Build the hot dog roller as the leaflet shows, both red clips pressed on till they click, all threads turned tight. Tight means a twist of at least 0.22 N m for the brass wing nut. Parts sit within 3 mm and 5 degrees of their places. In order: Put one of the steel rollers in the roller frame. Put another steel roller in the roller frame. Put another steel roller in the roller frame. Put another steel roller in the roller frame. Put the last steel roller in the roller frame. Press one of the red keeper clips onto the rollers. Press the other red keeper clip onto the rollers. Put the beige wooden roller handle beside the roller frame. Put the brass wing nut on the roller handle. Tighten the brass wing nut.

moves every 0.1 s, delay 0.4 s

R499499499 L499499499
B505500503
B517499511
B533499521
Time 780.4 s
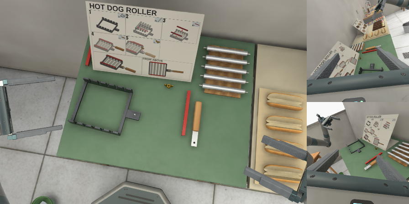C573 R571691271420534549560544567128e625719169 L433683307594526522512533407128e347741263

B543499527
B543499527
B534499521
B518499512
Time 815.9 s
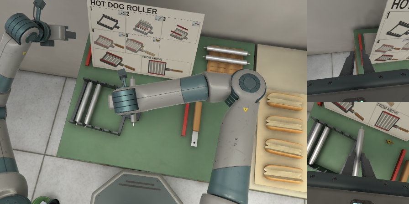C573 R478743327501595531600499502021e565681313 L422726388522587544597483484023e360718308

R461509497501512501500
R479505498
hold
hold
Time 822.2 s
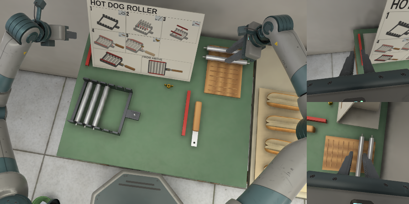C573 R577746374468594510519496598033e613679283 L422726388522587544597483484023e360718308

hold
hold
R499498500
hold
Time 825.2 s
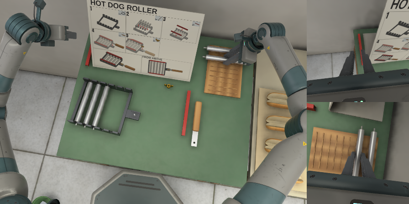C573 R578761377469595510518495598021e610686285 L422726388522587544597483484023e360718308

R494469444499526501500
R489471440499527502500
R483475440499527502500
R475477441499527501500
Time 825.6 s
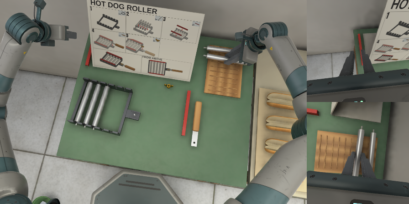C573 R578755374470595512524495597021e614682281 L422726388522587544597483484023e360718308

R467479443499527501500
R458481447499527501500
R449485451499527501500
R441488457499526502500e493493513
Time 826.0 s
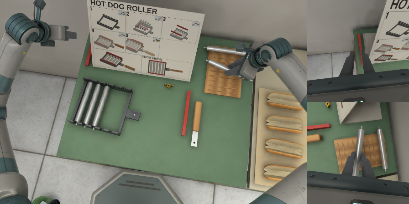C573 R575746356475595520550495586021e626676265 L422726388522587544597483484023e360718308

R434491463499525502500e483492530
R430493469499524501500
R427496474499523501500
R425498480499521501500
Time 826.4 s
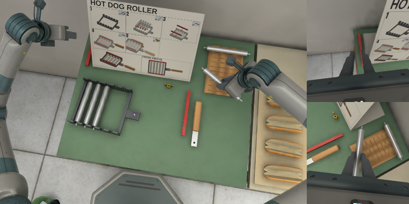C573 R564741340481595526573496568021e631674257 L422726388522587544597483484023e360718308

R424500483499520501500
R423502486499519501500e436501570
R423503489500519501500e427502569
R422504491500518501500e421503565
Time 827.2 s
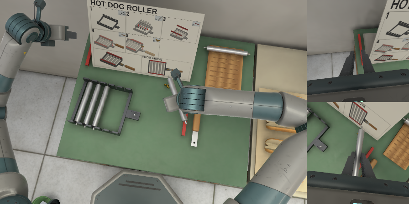C573 R519739326493595531596498527021e607672289 L422726388522587544597483484023e360718308

R423510496501518502500
R424512496501518501500e408515523
R425513496501519501500e412514517
R432514496501518501500e418513510
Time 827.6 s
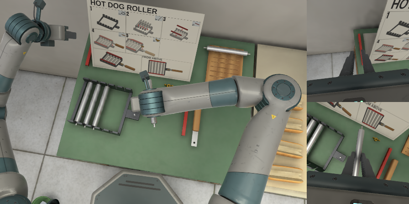C573 R495742325499595531600498509021e581674307 L422726388522587544597483484023e360718308

R442513496501517501500
R461509496501512502500
R479505497
hold
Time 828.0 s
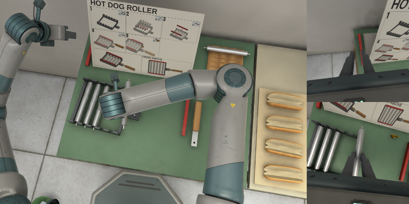C573 R472745325504595531599499489021e552678316 L422726388522587544597483484023e360717308

hold
R500499499500500500500
hold
hold
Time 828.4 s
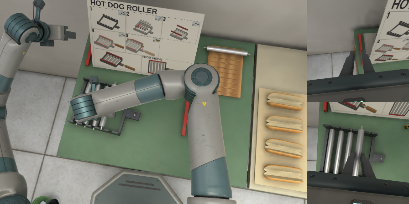C573 R456749324508595531597500474021e534681318 L422726388522587544597483484023e361718308

R501505499
R502512499
R502520499
R502524499
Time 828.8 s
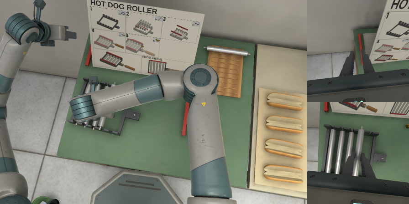C573 R456749324508595531596500474021e534682318 L422726388522587544597483484023e361718308

R501523499
R501520498
R500514498
R500508498500500500510
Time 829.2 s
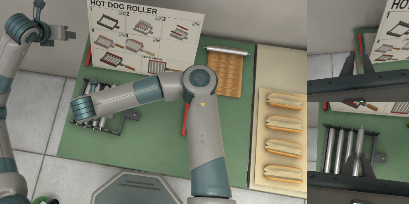C573 R456752324508595531597500474021e534684318 L422726388522587544597483484023e361718308

R500503499500500500505
hold
hold
hold
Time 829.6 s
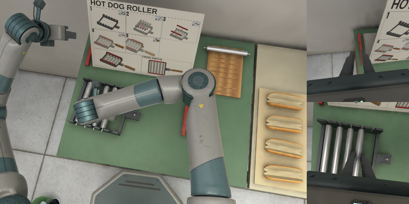C573 R456759324508595531596500474021e534688317 L422726388522587544597483484023e361718308

hold
hold
hold
R502499499
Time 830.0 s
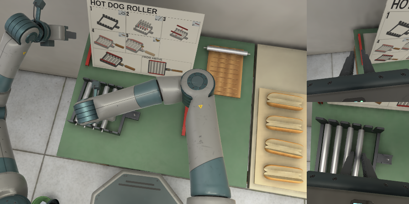C573 R456760324508595531596500474026e533689317 L422726388522587544597483484023e361718308

hold
R503499498
R502499498
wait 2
R501488499
R504477499500499500500
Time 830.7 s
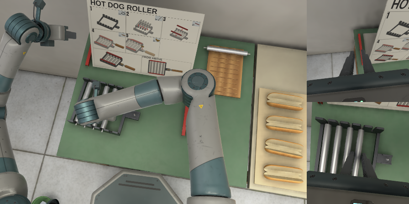C573 R456760324508595531597500474026e534689317 L422726388522587544597483484023e361718308

R517467503500495500500
R534464506500490500500
R552468511500484499500
R563474514500479499500e578476492
R569481515500476499500e588479485
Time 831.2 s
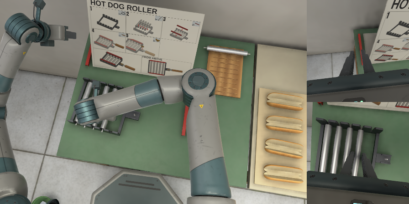C573 R456758324508595531597500474026e534687317 L422726388522587544597483484023e361718308

R571485516500475499500e592483478
R572488517500475499500e591484472
R572490517500475499507
R572491519500475499500
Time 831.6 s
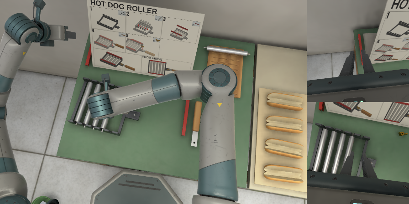C573 R469748327504595532599500488026e550680317 L422726388522587544597483484023e361718308

R572492520500474499500
R572493521500474499500e576495451
R572495522501474499500e568496450
R571495525501475499500e559496451 Le501497500
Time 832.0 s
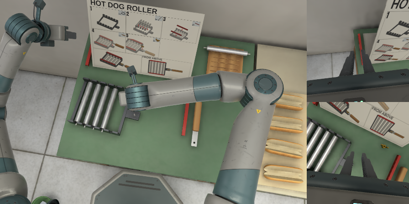C573 R491744332497595532599499515026e578674309 L422727388522587544597483484023e360718308

R570497527501475499500e549498454
R568498530501475499500e540501459
R567497532501474500500e532502465
R565498535501474500500e524503474
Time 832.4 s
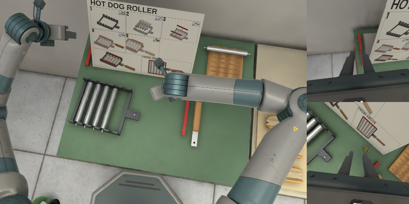C573 R513742339489595530591498541033e602672294 L422726388522587544597483484023e360718308

R564498537501474500500
R562500540501474499500
R560501543502474499500
R558502546502474499500
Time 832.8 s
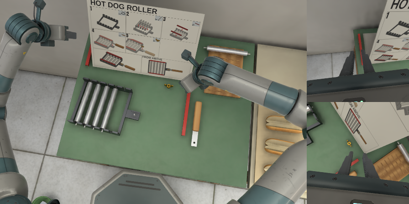C573 R534742347482595526577497564033e616672280 L422726388522587544597483484023e360718308

R555503548502475500500
R551504550502475499500
R546505551502476499500
R539508549502479499500
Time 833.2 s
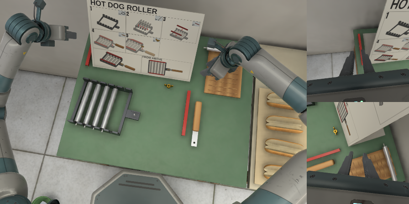C573 R554742359475595520556497583033e619673275 L422726388522587544597483484023e360717308

R532510544501483499500
R522509531501489499500
hold
hold
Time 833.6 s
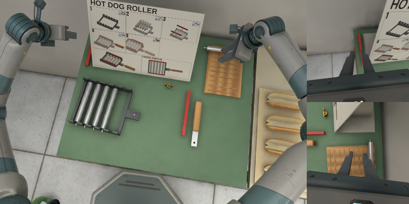C573 R571743374470594514532496595033e614676282 L422726388522587544597483484023e360717308

hold
hold
hold
hold
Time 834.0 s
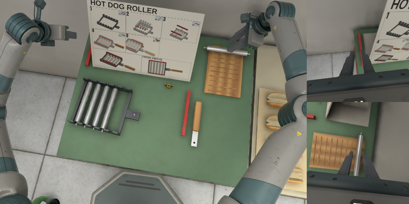C573 R580746386468594510518496598033e602679293 L422726388522587544597483484023e360717308

hold
R499499499
R498499499
hold
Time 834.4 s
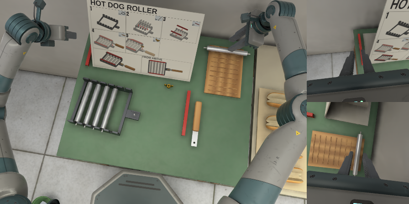C573 R580746386469594510517495598033e602678294 L422726388522587544597483484023e360717308

hold
hold
hold
R500512499
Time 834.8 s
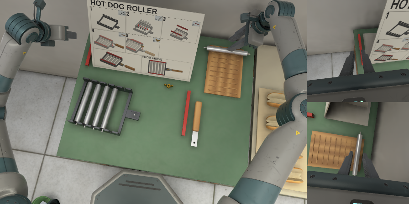C573 R580746387469594510517495598033e601678294 L422726388522587544597483484023e360717308

R500524500
R500534500
R499534500
R500529499
R500521499
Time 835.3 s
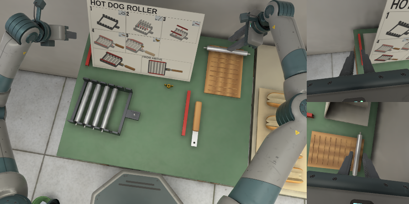C573 R580747387469594510517495598033e601679294 L422726388522587544597483484023e360717308

R500513499
hold
R499502499
hold
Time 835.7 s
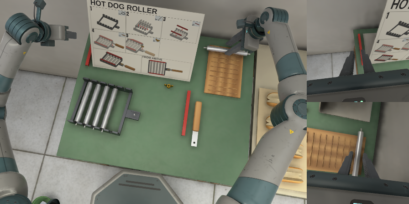C573 R580757387469594510517495598033e599684295 L422726388522587544597483484023e360717308

R499500499500500500478
hold
hold
hold
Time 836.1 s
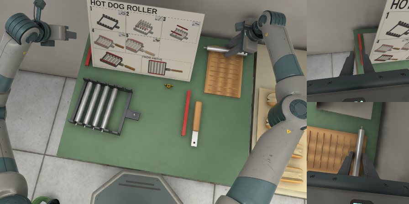C573 R580760387469594510517495598033e599686295 L422726388522587544597483484023e360717308

hold
hold
R500491498
R500483496500501500500
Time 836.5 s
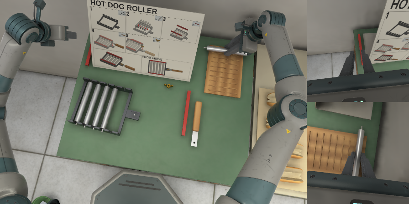C573 R580761387469594510517495598021e598686295 L422726388522587544597483484023e360717308

R499476487500507500500
R497473475500513500500
R496472461500518501500e548483459
R494471449500522501500e552481451
R492471440500524502500e552480444
R489472434499526502500
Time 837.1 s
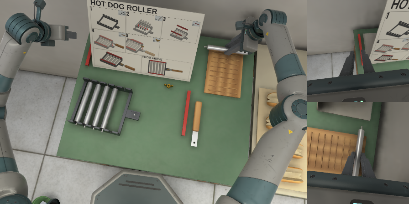C573 R580758387469595511519495598021e600684294 L422726388522587544597483484023e360717308

R485474431499526502500
R479476431499526501500
R472479433499526501500
R465482435499527501500
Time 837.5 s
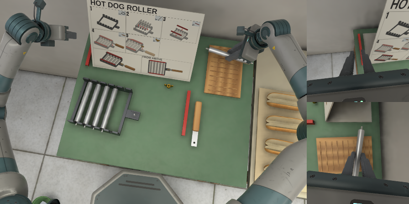C573 R578749374473595518539494592021e616678279 L422726388522587544597483484023e360717308

R456485440499527501500
R448489446498526501500e501492499
R441492454499525501500e490492518
R435496462499524501500e481493534
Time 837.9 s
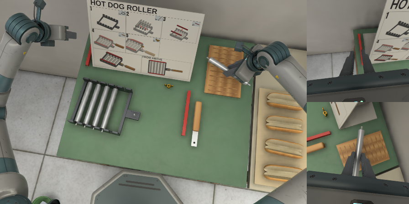C573 R572742354478594525563495577021e628674262 L422726388522587544597483484023e360717308

R431499469499523501500
R428502474499521501500
R426503479499520502500
R425505483499519501500
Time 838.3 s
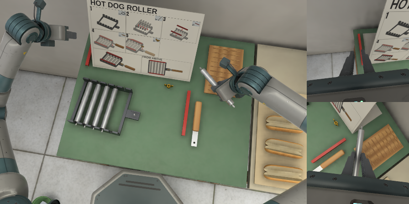C573 R558738337485594529583496556021e630671258 L422726388522587544597483484023e360718308

R425506486500519501500e435504569
R424507489500518501500e426505567 Le501500500
R424508490500517501500e421507563
R424508491500517502500e416508557
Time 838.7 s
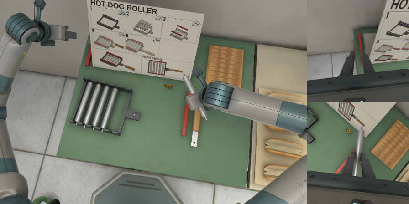C573 R536739328491595531593497535021e620670274 L422726388522587544597483484023e360718308

R424509492500517502500
R424509493500517502500
R424510492500518501500
R425511492501519501500
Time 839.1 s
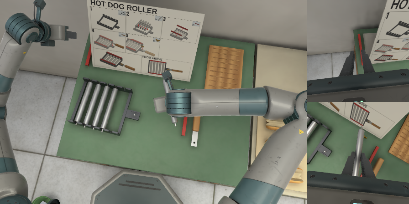C573 R513741325497595532599498516021e599672296 L422726388522587544597483484023e360717308

R429512492501519501500e411516521
R436512493501518502500e420515513
R450510494501515502500
R469506495501510501500
